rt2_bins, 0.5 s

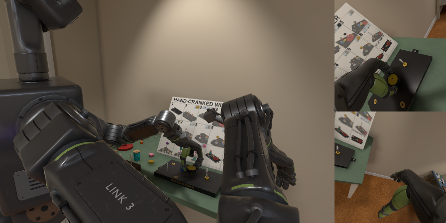R 433 -332 967, -1 0 -100, 100 1 -1, 96, tips 15 -12 123, 21 106 124, 4 106 125, -13 107 122, -28 104 102. L 498 2 849, -1 -1 -100, -99 11 1, 32, tips 15 -22 125, 23 -70 126, 6 -68 125, -11 -43 56, -22 -42 51. Base. Camera 18 -589 1264, 52 82 -24, 85 -53 -1

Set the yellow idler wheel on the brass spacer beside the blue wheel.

0 128 128 128 128 128 128 0 128 128 128 128 128 128 128 128 128 128 128 128 128 128 128 127 129 127 128 128 128 209 128 128 128 128 128 128 128 128 128 128 128 128 128 128 128 128 128 128
